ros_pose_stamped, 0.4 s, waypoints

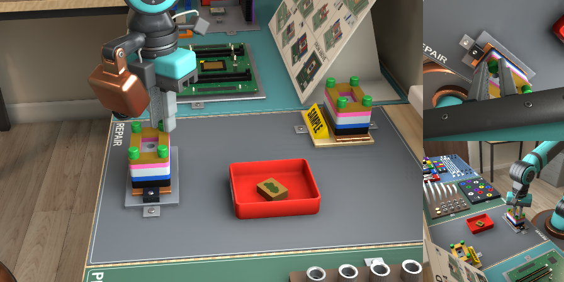R 517 308 81, 0 0 -100, 97 -22 0, 15. Camera 851 -328 506, -31 78 -55, 94 35 -3
pose: {position: {x: 0.5171, y: 0.3080, z: 0.0808}, orientation: {x: 0.783, y: 0.623, z: 0.001, w: 0.001}}
gripper: {position: 0.0152}

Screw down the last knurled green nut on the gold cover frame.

pose: {position: {x: 0.5173, y: 0.3080, z: 0.0921}, orientation: {x: 0.755, y: 0.656, z: 0.000, w: 0.001}}
gripper: {position: 0.0265}
